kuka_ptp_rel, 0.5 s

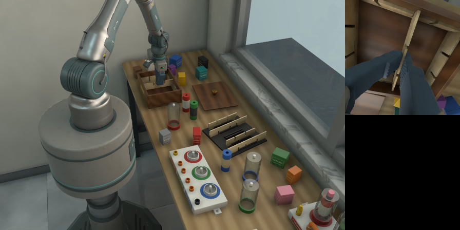R joints -58 47 109 5 24 42, 299 444 59, -3 2 -100, -21 98 3, 3. Torso joints 217. Base. Camera 249 -1014 1000, 6 78 -62, 100 -9 -1

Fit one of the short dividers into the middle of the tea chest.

PTP_REL {A1 -0.45, A2 1.47, A3 0.24, A4 -1.40, A5 -2.36, A6 1.67}
GRIP(0.0)
